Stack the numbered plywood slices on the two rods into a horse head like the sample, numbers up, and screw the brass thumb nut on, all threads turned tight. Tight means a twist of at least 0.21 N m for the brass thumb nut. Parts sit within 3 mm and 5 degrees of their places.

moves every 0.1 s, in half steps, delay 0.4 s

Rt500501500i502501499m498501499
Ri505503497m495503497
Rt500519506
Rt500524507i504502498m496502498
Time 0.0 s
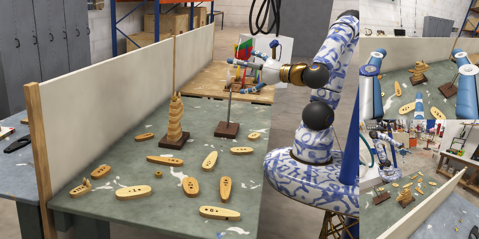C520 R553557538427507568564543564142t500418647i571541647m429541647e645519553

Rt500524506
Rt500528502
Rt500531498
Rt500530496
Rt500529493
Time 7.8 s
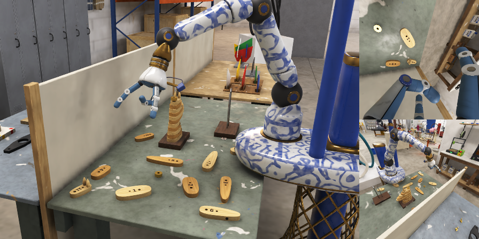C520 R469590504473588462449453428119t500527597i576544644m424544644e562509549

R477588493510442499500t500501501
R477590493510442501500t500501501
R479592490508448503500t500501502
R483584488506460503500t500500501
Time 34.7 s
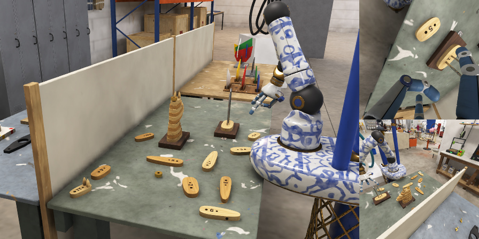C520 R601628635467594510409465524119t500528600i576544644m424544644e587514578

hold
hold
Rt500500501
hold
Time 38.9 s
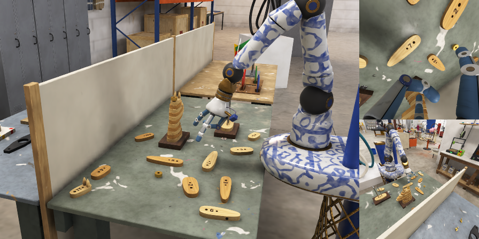C520 R526623544469595500405469498118t500527598i576544644m424544644e599503530

R481536405498496500500
R485536419t500500502
R490532445
R494524468t500501502
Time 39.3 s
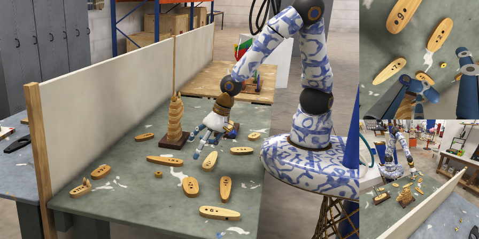C520 R522630522469595499405469494119t500527597i576544644m424544644e593508518

R496514484t500501501
R499506492t500500498
Rt500499497
hold
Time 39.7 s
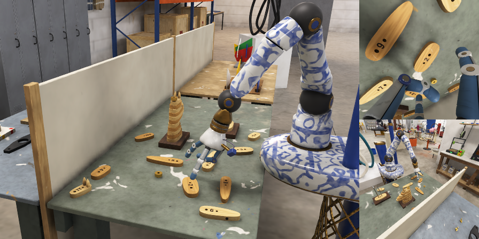C520 R519638505469595498405469493119t500527599i576544644m424544644e588514507

hold
hold
hold
hold
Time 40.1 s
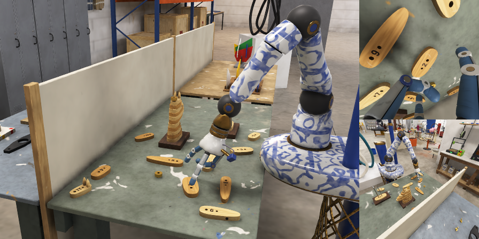C520 R518640503469595498405469493119t500528599i576544644m424544644e587515505

Rt500500501
hold
Rt500501502
hold
R498514500t500501502
R498540502500498502500t500500501
R500554502t500499498
R500554502
R502542500
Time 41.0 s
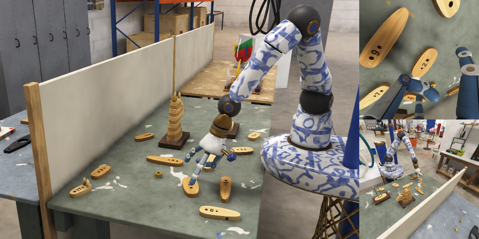C520 R518640503469595497405469493119t500528599i576544644m424544644e587515506

R500524500t500499499
R500510500
hold
R500500500
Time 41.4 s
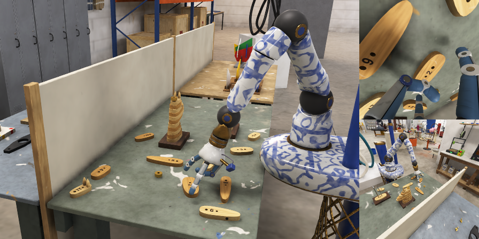C520 R518648503468595498405468492119t500527599i576544644m424544644e578520508

Rt500501501
hold
Rt500501502
hold
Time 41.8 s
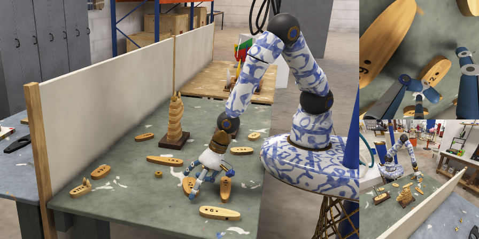C520 R518653503468595497406468492118t500526597i576544644m424544644e574521509

Rt500501502
hold
Rt500499498i496498501m506497502
Ri487493505m515491506
Ri484491506m516491506
Rt500500499i484491506m516490505
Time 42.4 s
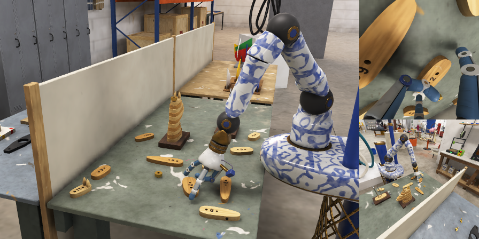C520 R518654503468595497406468492119t500528600i576544644m424544644e574521509

Ri486492503m514492503
Ri487493503m516491503
Ri484492502m518492502
Rt500500501i484494503m517494502
Ri484496503m516496502
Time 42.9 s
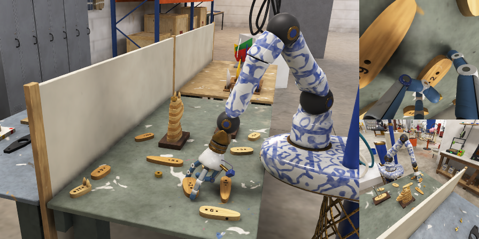C520 R518654503468595497406468492097t500527598i562536650m439535650e574521509

Rt500500502i483497503
Rm515497502
hold
hold
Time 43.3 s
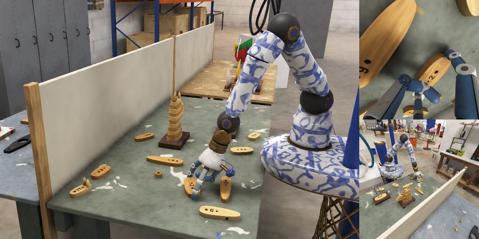C520 R518653503468595497406468492092t500527597i562531650m441530650e574521509

R504478516
R508454535
R515450563
R518454587
R521462598
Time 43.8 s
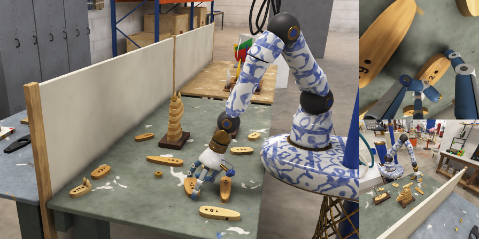C520 R518653503468595497406468492092t500527599i561532650m441530650e574521509

R523466600
R521466598502500500500e533474559
R519462598e537476546
R519458596e543478541
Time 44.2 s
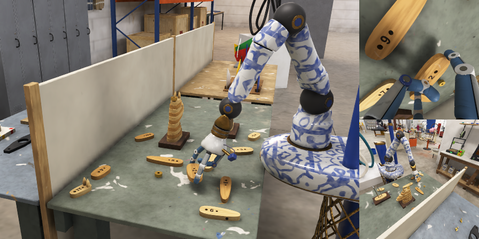C520 R521643516468595497406468492092t500527599i561531651m440530650e581513519

R519454595e546480533
R518452593500506500500
R518452587500516500500
R515454577502536498500
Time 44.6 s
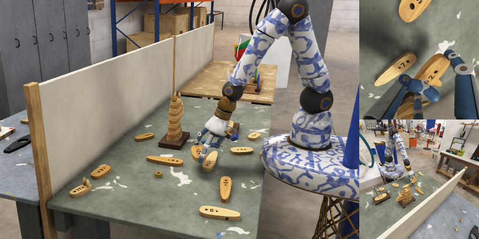C520 R525635538468595497406468492092t500527599i561531651m440530650e588506534

R511456561502554498500
R508458551502564500500
R505462546502564500500
R500466540502564500500
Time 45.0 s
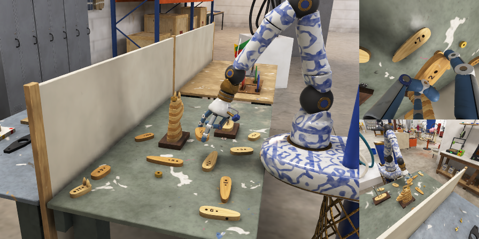C520 R530624558468595498405468497092t500527599i561531651m440530650e599502541

R496466537504566500500
R494468537502566500500
R494470535502564500500
R492470535502564500500
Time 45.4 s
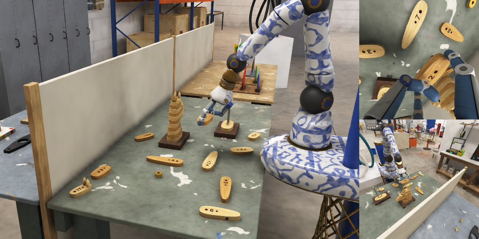C520 R533615570471595512413468537092t500527599i561531651m440530650e607501541

R490470535502564500500
R490472537502562500500e454514469
R490474539500562500500
R490474539500564500500
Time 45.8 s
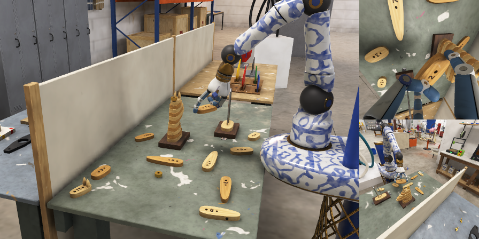C520 R532608579480595525441468574092t500527599i561531651m440530650e606501539

R491474543502562500500
R491474545502562500500
R493474547500562500500
R496476551500562500500
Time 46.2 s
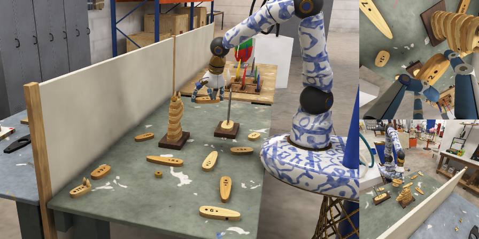C520 R531602588494595531483468593092t500527599i561531651m440530650e597503533

R496476555502562500500
R498476557502562500500
R502476558500564500500
R509476561500564500500
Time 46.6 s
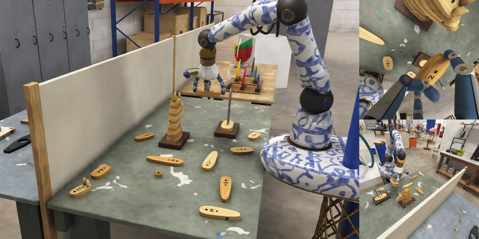C520 R530596597510595530528468591092t500527599i561531651m440530650e583509530

R513476563500562500500
R519478564502562502500
R527482565502562502500
R541490562500562500500
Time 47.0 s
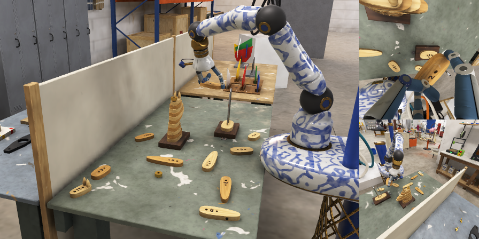C520 R530591608522595524563468571092t500527599i561531651m440530650e569518536

R555502556500562500500
R568516551500562500500
R571528542500558500500
R551536528502540500500
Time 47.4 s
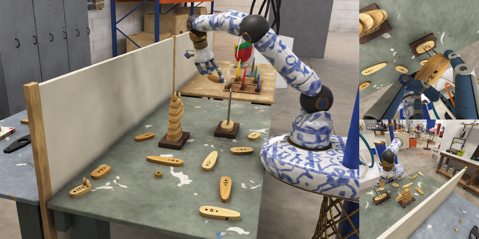C520 R533586621530595512589468532092t500527599i561531651m440530650e561526549

R530536515502522500500
R515526506500512500500
R508514503
hold
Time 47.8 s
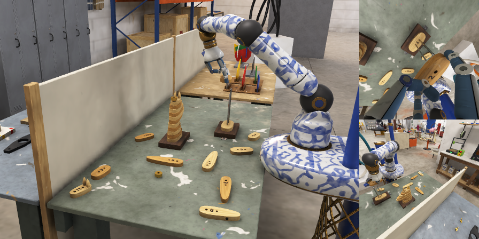C520 R548589634531595495593468483092t500527599i561531651m440530650e560530562

R500500500502500500500
hold
hold
hold
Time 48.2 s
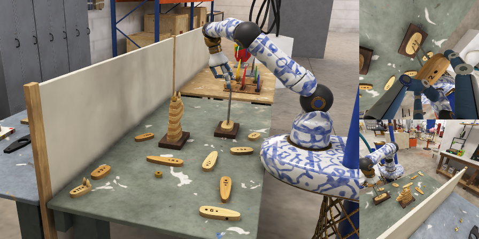C520 R552595636530595491591469472092t500527599i561531651m440530650e559532564

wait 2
R502502502500500498500
R502506504500498496500
R502508504499496494500
R502510502499496494500
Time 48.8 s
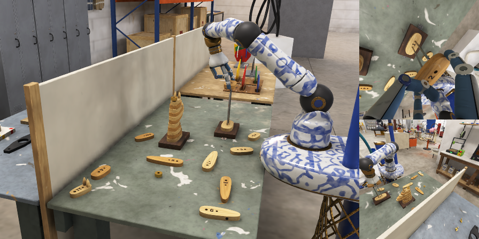C520 R552595636530595492591469472092t500527599i561531651m440530650e559532564

R500510500
R500510500
R500508500
R500508500
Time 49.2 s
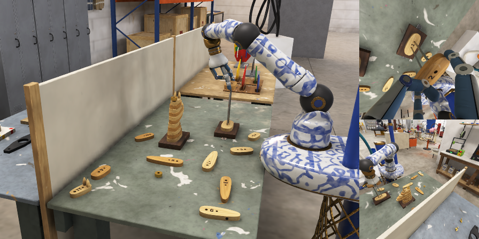C520 R553596637533594492590466473092t500527599i561531651m440530650e558533564

R500506500
R500506500
R500508500
R500508500
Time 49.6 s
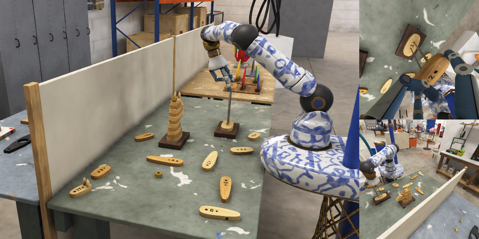C520 R553598637534594492590465474092t500527599i561531651m440530650e558534564

R500508500
R500508498
R502510498
R502510500
